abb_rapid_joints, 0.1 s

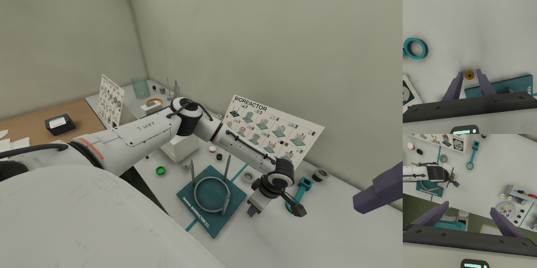R joints 132 43 -96 115 127 -98 72, 335 -162 1160, 0 0 -100, 0 -100 0, 128. L joints 80 8 -109 85 82 -69 -25, 422 -6 781, 0 0 -100, -97 26 0, 43. Torso joints 384. Base. Head 36 42. Camera 138 49 1360, 60 44 -67, 59 -81 0
T_ROB_R: MoveAbsJ [131.8,43.1,-96.3,114.5,127.1,-97.8,72.3], vmax, fine, tool0;
T_ROB_R: g_MoveTo 128.0;
T_ROB_L: MoveAbsJ [80.2,8.0,-108.9,84.7,81.9,-69.2,-25.4], vmax, fine, tool0;
T_ROB_L: g_MoveTo 43.0;
Set_torso [383.8];
Set_base [0.0,0.0,0.0];
Set_head [36.1,42.1];

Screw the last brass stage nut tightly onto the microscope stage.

T_ROB_L: MoveAbsJ [79.9,8.1,-109.0,84.5,81.5,-68.9,-25.4], vmax, fine, tool0;
Set_base [-0.1,0.0,0.0];
